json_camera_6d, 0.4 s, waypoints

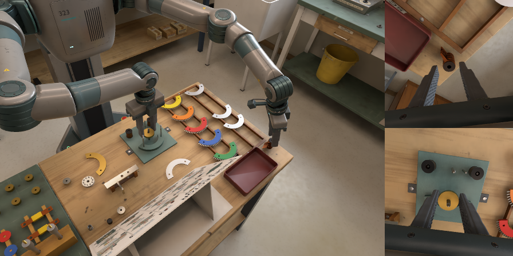R -172 10 982, -9 65 76, 75 -46 48, 43. L 319 41 1012, 17 64 75, 0 -76 65, 44. Base. Camera 821, 9 -65 -76
{"right": {"position": [-0.172, 0.010, 0.982], "rotation": [-0.660, -0.607, 0.441, 0.746, -0.461, 0.481], "gripper": 0.043}, "left": {"position": [0.319, 0.041, 1.012], "rotation": [-0.985, 0.114, 0.126, -0.005, -0.759, 0.651], "gripper": 0.044}, "base": [0.000, 0.000, 0.000]}

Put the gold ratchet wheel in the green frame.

{"right": {"position": [-0.175, 0.032, 1.009], "rotation": [-0.660, -0.607, 0.443, 0.746, -0.461, 0.481], "gripper": 0.034}, "left": {"position": [0.317, 0.054, 1.029], "rotation": [-0.985, 0.134, 0.111, -0.030, -0.759, 0.651], "gripper": 0.044}, "base": [0.000, 0.000, 0.000]}
